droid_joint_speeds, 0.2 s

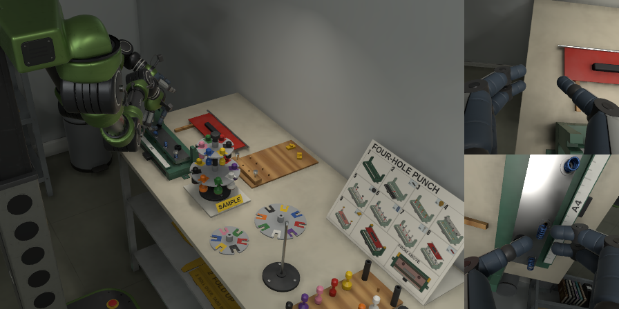R joints -57 34 60 -24 -62 -141, 466 303 895, 0 0 -100, -92 -40 0, 20, tips 0 -19 129, 12 18 130, -12 18 130. L joints 41 17 86 58 -98 43, 605 472 946, 71 0 -71, 0 -100 0, 40, tips 0 29 146, 12 -28 146, -12 -28 147. Torso joints 675. Base. Camera -256 -1315 2038, 45 68 -58, 84 -53 2

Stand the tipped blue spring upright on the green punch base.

[0.00, 0.04, -0.26, -0.07, 0.17, 0.14, 0.84, 0.000, 0.000, 0.000, 0.000, 0.000, 0.000, 0.000, 0.000, 0.000, 0.00, 0.00, 0.00, 0.00, 0.00, 0.00, 0.69, 0.000, 0.000, 0.000, 0.000, 0.000, 0.000, 0.000, 0.000, 0.000, 0.000, 0.000, 0.000, 0.00]
